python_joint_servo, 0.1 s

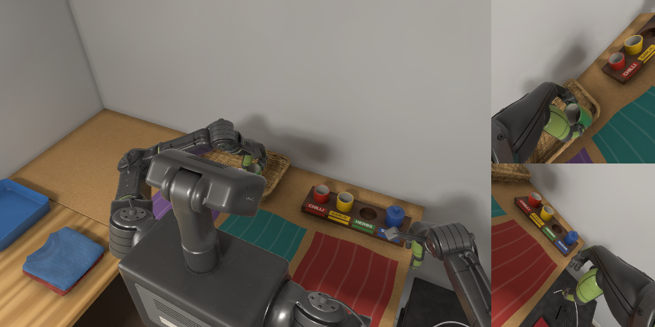R joints 60 92 -50 127 84 -62 21, 397 -340 140, 0 0 -100, 96 29 0, 43, tips 15 18 124, 24 76 126, 6 76 125, -10 40 66, -22 39 59. L joints 69 45 -53 119 56 -94 50, 479 158 147, 0 0 -100, -98 19 0, 42, tips 15 -16 124, 24 -73 125, 7 -75 125, -10 -43 56, -22 -42 51. Torso joints 330. Base. Camera -290 -307 971, 63 41 -66, 51 -86 -5
right.servo_j([1.045, 1.601, -0.873, 2.209, 1.462, -1.086, 0.372])
right.gripper.move(0.043)
right.move_thumb(0.015, 0.018, 0.124)
right.move_index(0.024, 0.076, 0.126)
right.move_middle(0.006, 0.076, 0.125)
right.move_ring(-0.010, 0.040, 0.066)
right.move_little(-0.022, 0.039, 0.059)
left.servo_j([1.206, 0.781, -0.922, 2.082, 0.983, -1.641, 0.871])
left.gripper.move(0.042)
left.move_thumb(0.015, -0.016, 0.124)
left.move_index(0.024, -0.073, 0.125)
left.move_middle(0.007, -0.075, 0.125)
left.move_ring(-0.010, -0.043, 0.056)
left.move_little(-0.022, -0.042, 0.051)
torso.move(0.330)
base.move(0.000, 0.000, 0.000)

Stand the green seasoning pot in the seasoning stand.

right.servo_j([1.045, 1.602, -0.873, 2.208, 1.464, -1.085, 0.371])
right.move_thumb(0.015, 0.017, 0.124)
right.move_middle(0.006, 0.075, 0.125)
right.move_little(-0.021, 0.039, 0.059)
left.servo_j([1.241, 0.636, -0.971, 2.001, 0.938, -1.652, 0.871])
left.gripper.move(0.027)
left.move_thumb(0.016, -0.041, 0.118)
left.move_index(0.023, -0.061, 0.123)
left.move_middle(0.007, -0.063, 0.121)
